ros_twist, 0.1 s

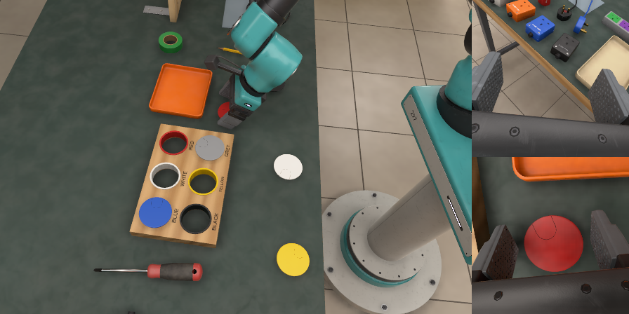R 676 -154 23, 49 -6 -87, -13 -99 -1, 80. L 423 499 196, 83 46 -31, 49 -87 3, 94. Camera 761 391 739, -11 -49 -86, -99 11 6

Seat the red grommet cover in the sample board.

right_twist: {linear: {x: 0.000, y: 0.000, z: 0.000}, angular: {x: 0.00, y: 0.00, z: 0.00}}
right_gripper: {position: 0.054}
left_twist: {linear: {x: 0.000, y: 0.000, z: 0.000}, angular: {x: 0.00, y: 0.00, z: 0.00}}
left_gripper: {position: 0.094}
